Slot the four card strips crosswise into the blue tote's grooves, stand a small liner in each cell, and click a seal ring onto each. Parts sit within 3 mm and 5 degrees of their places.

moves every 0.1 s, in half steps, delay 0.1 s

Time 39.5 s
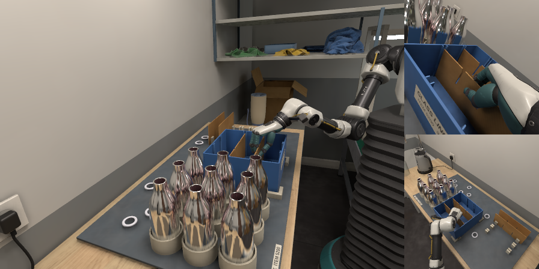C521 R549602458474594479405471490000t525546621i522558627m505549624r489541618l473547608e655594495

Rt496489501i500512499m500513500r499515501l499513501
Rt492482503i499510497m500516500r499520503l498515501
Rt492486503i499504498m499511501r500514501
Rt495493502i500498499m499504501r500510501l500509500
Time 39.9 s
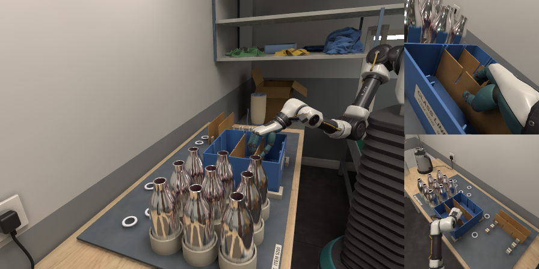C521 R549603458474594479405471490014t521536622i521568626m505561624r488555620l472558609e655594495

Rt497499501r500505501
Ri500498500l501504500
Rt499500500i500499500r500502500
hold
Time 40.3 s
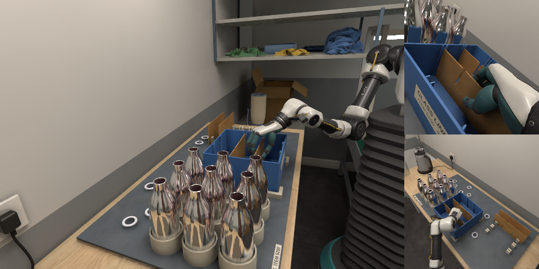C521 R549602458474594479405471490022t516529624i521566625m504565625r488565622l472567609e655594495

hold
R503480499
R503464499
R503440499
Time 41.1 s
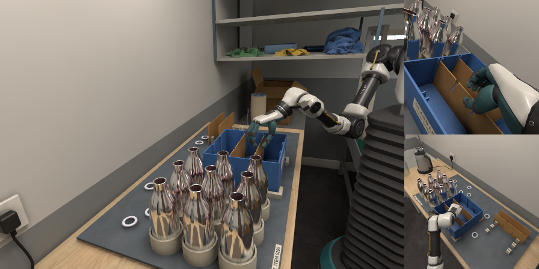C521 R549590458474594479405471490022t515529624i521566625m504565625r488566621l473568609e651590492

R503452499
R503472499
hold
hold
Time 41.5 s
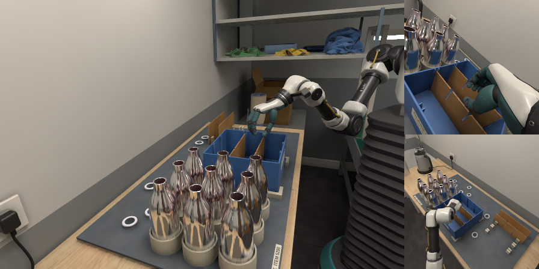C521 R549580458474594479405471490022t515529624i521566625m504565625r488566621l473568609e647587490

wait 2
Rt499496501i500506501m500502500r500499500
Rt499483503i501519503m500513502r500488493l501495499
Rt500470501i502531501m501527502r501478477l505479487
Rt500466498i502531498m502534500r502476457l507470468
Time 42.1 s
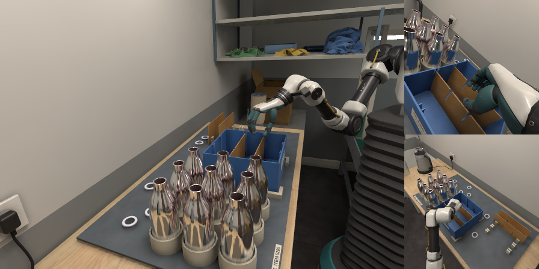C521 R549580458474594479405471490034t515523626i521574627m504569626r488562619l473567609e647587490

Rt501475496i502521496m502527498r502487458l505480458
Rr500499475l501494469
Rr500502488l500501483
Rt500499500r500501496l500500496
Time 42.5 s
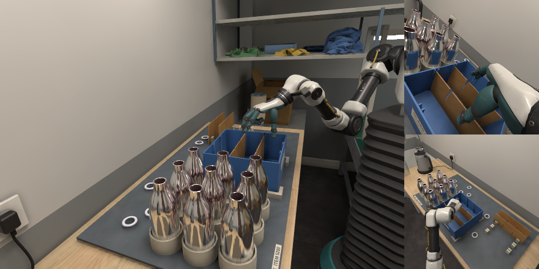C521 R549580458474594479405471490096t515489623i524605624m506605626r490540572l479538567e647587490

R502494501t500510501i500495501m500495499r501500497l500500496
R500482512500502500500t500517502i500488501m500489500l500500498
R497470531501504498500t500515501i500486501m500488500r500500499
R488470564504510498500t499512500i500489500m500487500
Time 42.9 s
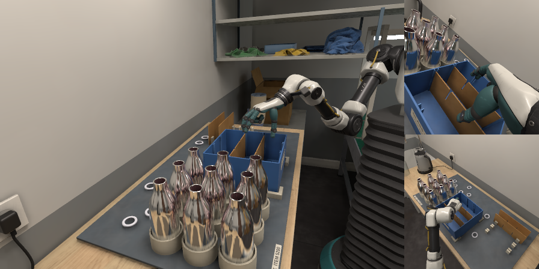C521 R549579459474594480405472491087t516497624i524599626m506600625r490540567l479539560e647587491

R479478596505514496500t500511500i500489500m500488500
R478490614506518494500t500513500i500489500m500488500
R477496618506518494500t500512500i500489500m500488500
R478502616508520495500t500510500i500488500m500488500
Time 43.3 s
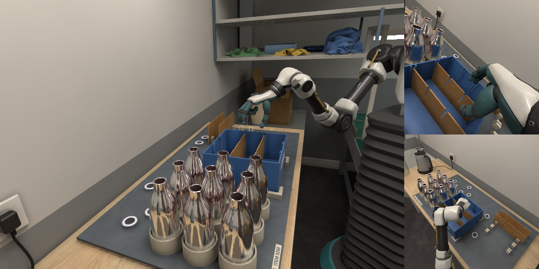C521 R545575475475595484403474498056t515513625i524584626m506584625r490540566l479539560e640586501

R476502615508518495500t500509500i500488500m500488500
R476504615507520493500
R475504617507520493500t501514497i499492498m500493498r500500498l500500499
R476506615506520494500t500503500i500496500m500496500r500500499
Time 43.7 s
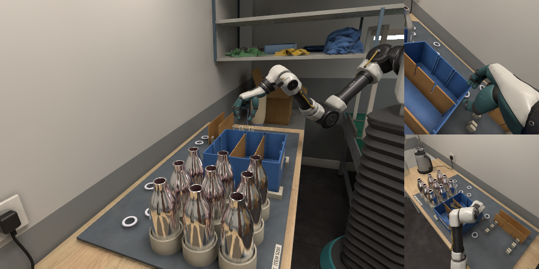C521 R540577498477597491403478509030t515524625i524569626m506570625r490540566l479539560e635585518

R476506615506518494500t501516496i499491498m500492498r500500499
R476506615504518493500t504533485i498481494m499483493r500500497l501501498
R476506615505520492500t500508498i499496499m500496499r499500500l501500500
R475508617504520493500t498484505i501508503m500507503r500500502l500500501
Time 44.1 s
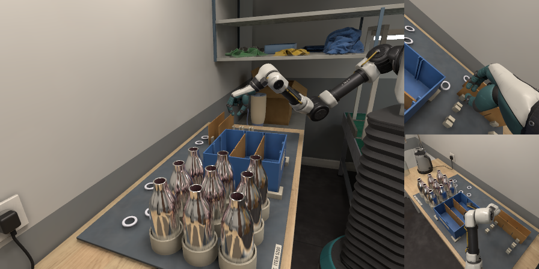C521 R535579521481598498404482521000t517544620i523557623m506559622r490540564l479539559e632580533

R476510615506518494500r500500502
R478516614506518494500l500500501
R480522606504518493500
R486528579503514495500
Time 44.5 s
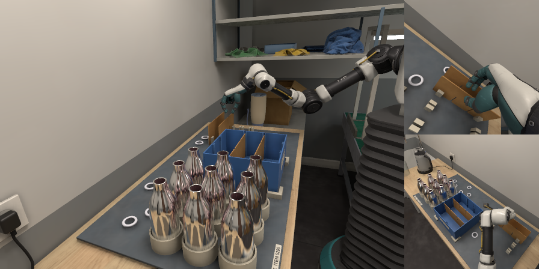C521 R530582544486599503406486532020t515530624i524565626m506565625r490540566l478539560e630574545

R491530548501508498500
R498520518
R503506507502502501500
hold
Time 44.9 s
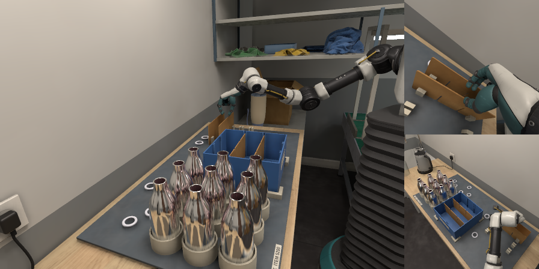C521 R527588556489599504408488538022t515529625i524565626m506566625r490540566l478539560e630572548

R504496498
hold
R503508495
R504526493
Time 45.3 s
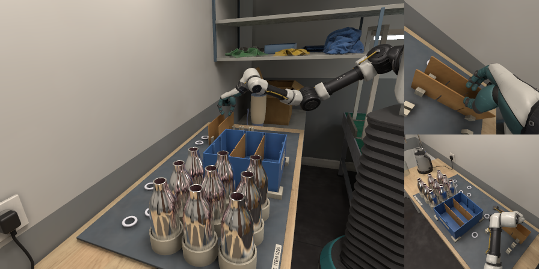C521 R527588556489599505409488539022t515529625i524565626m506566625r490540566l478539560e630573548

R505542492498500499500
R506546494
R504536498
hold
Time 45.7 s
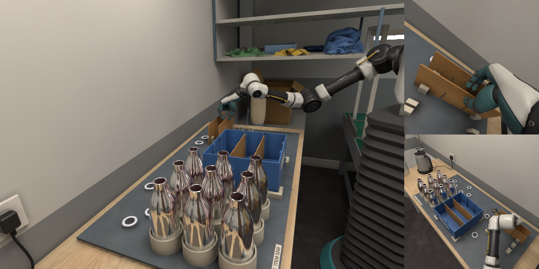C521 R527595555489599504409488539022t515529625i524565626m506566625r490540566l478539560e632575548

R503500499
hold
hold
Rt500506500i500494500m500495500
hold
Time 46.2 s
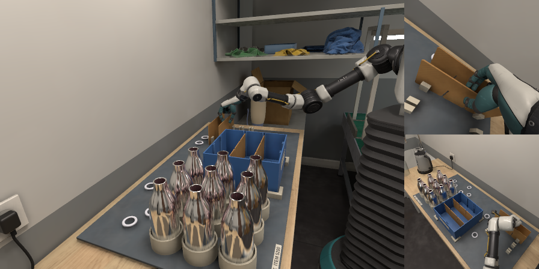C521 R527598555489599504409488539021t515529625i524565626m506565625r490540566l478539560e633576548

Rt500506499i500493499m500495500
Rt500505499i500493499m500495500
Rt500505500i500494500m500495500
Rt500503500i500495500m500495500
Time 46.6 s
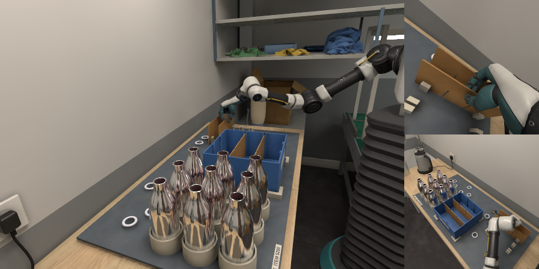C521 R527598555489599504409488539006t515536624i524556625m506558625r490540566l478539560e633576548

Rt500503500i500496500m500495500
Rt500499500i500499500m500495500
Rt501510497i498494498m500496498
Rt505533484i495483492m499487492r500500498l501500498
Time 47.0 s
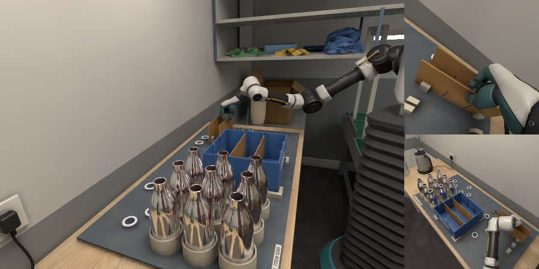C521 R527598555489599504409488539001t515537625i524553626m506553626r490540566l478539560e633576548

Rt509549466i493474485m498478484r500500497
Rt510551459i491472482m497475482r500500497l501500497
R504484498t509551459i489471482r500500497
R504464498t510550460i491470481m497474481r500500497l501500497
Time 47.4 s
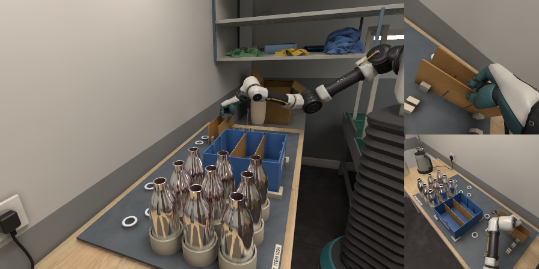C521 R527598555489599504409488539000t515541623i524552625m506552624r490540563l479539557e633576548

R503442499r500500497
R504424498r500500497l500500498
R506410487500494500500r500501497l500500498
R509396468500484500500
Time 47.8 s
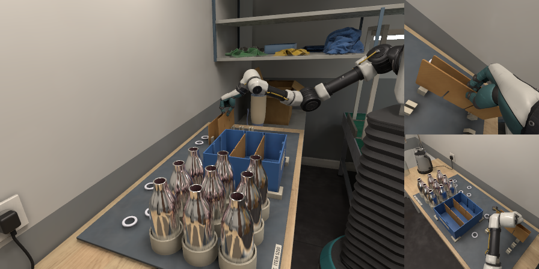C521 R527587555489599504409488539000t515541623i524552625m506552624r490540559l479539554e631573548

R512400448500472500500t510550461r500501498l500501498
R513412430500464500500
R515432420500460500500
R517446414500458500500i491469481r499501499l500501499
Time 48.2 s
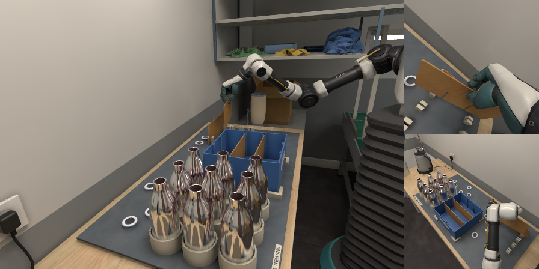C521 R529570544488599502403488521000t515541623i524552625m506552624r490541557l479540552e626568546

R516458411500456500500
R514466411498456499500
R513474409498458499500r500502499l500501499
R512480406500458500500
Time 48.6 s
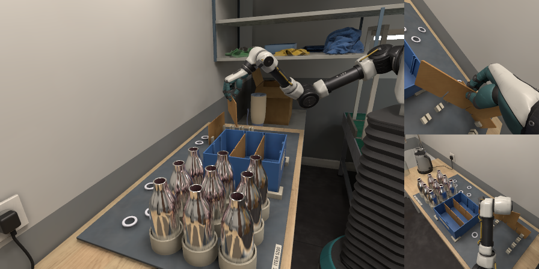C521 R531562527488599499401488492000t515541623i524552626m506552624r490542556l478541551e624567540

R512488403500458500500
R511494400499458502500
R509500399498458499500
R508502398500458500500
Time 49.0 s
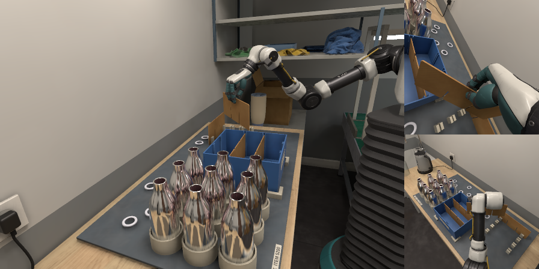C521 R533561508489599496407488465000t515541623i524552626m506552624r490543556l478542550e622566530

R508500398500458500500
R507500396499458502500
R507496396499456502500
R506494397500458500500
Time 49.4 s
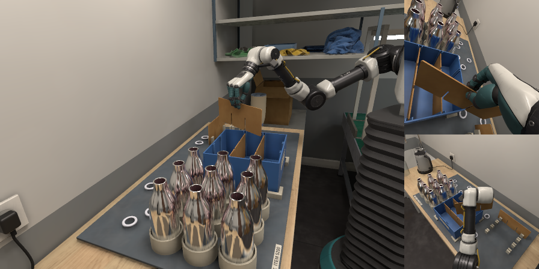C521 R534562488491599493421488440000t515541623i524552626m506552624r490543556l478542550e620563518

R504490396500458500500
R504488396500458500500
R504488396499458502500
R505492399499458502500
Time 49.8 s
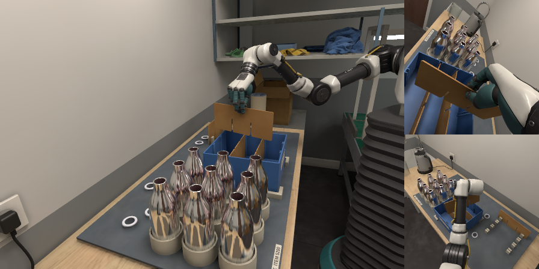C521 R534561468494599491441489420000t515541623i524552626m506552624r490543556l478542550e619555506

R506504412499464502500
R506516435499474502500
R505518463499486502500
R502508485
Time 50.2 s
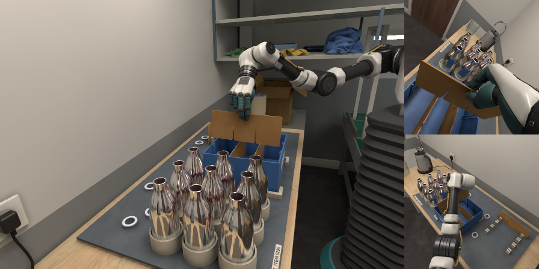C521 R535563452495599489460488409000t515541623i524552626m506552624r490543556l478542550e618544496

hold
hold
hold
R504502500498502499500
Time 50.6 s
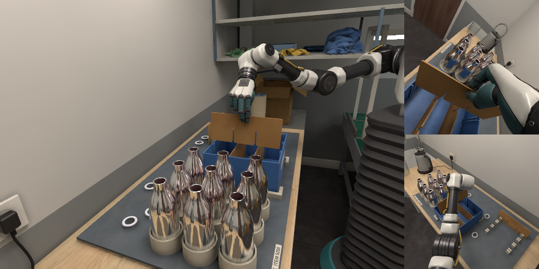C521 R535564451495599489461488409000t515541623i524552626m506552624r490543556l478542550e618543496

R506506502495502497500
R506508502492502497500
R505506503494502498500
hold
